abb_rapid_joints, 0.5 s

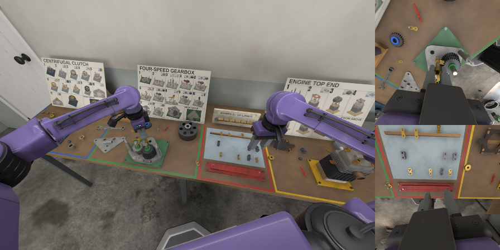R joints 78 97 108 132 -47 -115 86, 352 -367 162, 0 0 -100, -21 -98 1, 34. L joints 96 26 82 83 -51 -102 8, 552 83 128, 0 -1 -100, -98 -18 0, 16. Torso joints 720. Base. Camera 126 -19 633, 64 -16 -75, -24 -97 0
T_ROB_R: MoveAbsJ [77.7,97.0,108.4,132.3,-46.7,-115.1,86.0], vmax, fine, tool0;
T_ROB_R: g_MoveTo 33.8;
T_ROB_L: MoveAbsJ [96.3,25.8,81.6,82.6,-51.5,-102.1,8.5], vmax, fine, tool0;
T_ROB_L: g_MoveTo 16.1;
Set_torso [720.2];
Set_base [0.0,0.0,0.0];

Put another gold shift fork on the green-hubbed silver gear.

T_ROB_L: MoveAbsJ [95.7,25.6,81.2,82.5,-52.4,-101.1,8.1], vmax, fine, tool0;
T_ROB_L: g_MoveTo 0.2;
